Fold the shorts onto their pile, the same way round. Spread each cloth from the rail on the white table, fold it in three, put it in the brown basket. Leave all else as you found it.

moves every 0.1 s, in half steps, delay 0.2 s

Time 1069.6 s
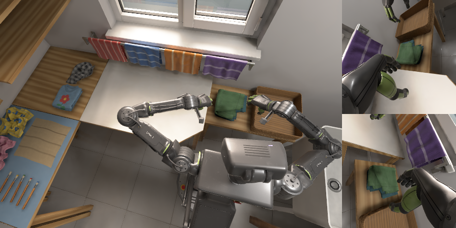C567 R596732350513599511441499581060t515509624i521584625m504585626r488585622l473587609e662712287 L520729353492598516410500456060t515491624i521416625m504416625r488415622l472413609e427676316

B468545499
B472539498
B479530499
B486520499
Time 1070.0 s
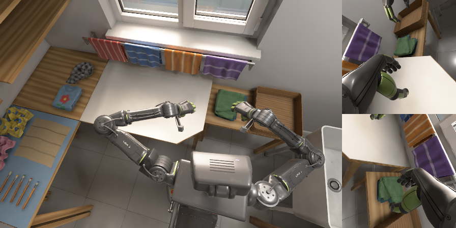C567 R575732341514598511441500581060t515509624i521584625m504585626r488585622l473587609e645712280 L499729345493598516410500457060t515491624i521416625m504416625r488415622l472413609e410675309

hold
hold
hold
hold
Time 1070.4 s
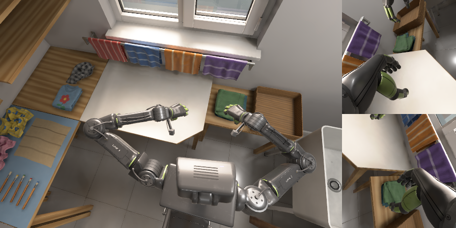C567 R568732338514598511442499581060t515509624i521584625m504585626r488585622l473587609e635712274 L492729342492598516410500457060t515491624i521416625m504416625r488415622l472413609e401675306

hold
hold
hold
hold
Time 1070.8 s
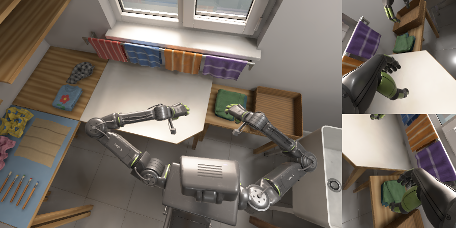C567 R568732338514598511441499581060t515509624i521584625m504585626r488585622l473587609e635712275 L492729342492598516410500457060t515491624i521416625m504416625r488415622l472413609e400675306

hold
R502498498502496498500 L504498500504504500500
R502498498506490495500 L508498501506508501500
R504498498509486493500 L513498505510514503500
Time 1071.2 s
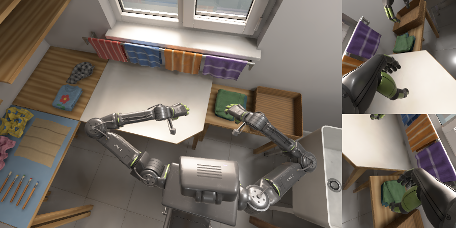C567 R569732338514598511441499580060t515509624i521584625m504585626r488585622l473587609e635712275 L492729342492598517409500458060t515491624i521416625m504416625r488415622l472413609e400675306

R506498499511482491500 L517498508514518503500
R508498501513480491500 L519500510516522503500
R508498501513478489500 L521500512516524503500
R508500503515476489500 L521500512518524502500
